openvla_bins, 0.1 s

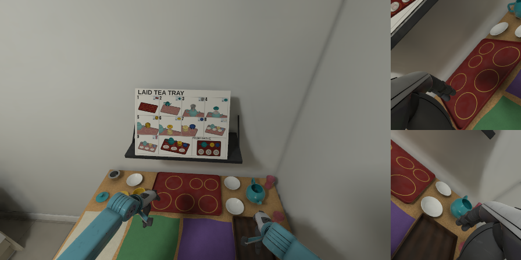R 236 396 651, 0 82 57, 24 -55 80, 96, tips 15 -12 123, 21 106 124, 4 106 125. L -183 338 713, 0 82 57, -24 56 -80, 96, tips 15 12 123, 21 -106 124, 4 -106 125. Base. Head 14 35. Camera 886, 0 -82 -57

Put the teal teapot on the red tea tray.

128 128 128 128 128 128 255 128 128 128 128 128 128 128 128 128 128 128 128 128 128 128 255 128 128 128 128 128 128 128 128 128 128 130 129 128 128
